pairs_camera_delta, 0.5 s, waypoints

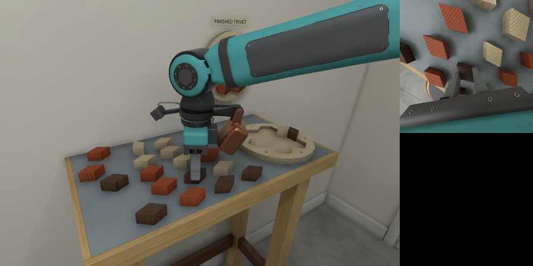R -10 86 540, -2 90 44, 1 -44 90, 29. Camera 342, 2 -90 -44

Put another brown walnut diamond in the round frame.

position x=+21 y=-46 z=-10 rotation rx=+0.0 ry=-3.8 rz=-1.9 grip=-6
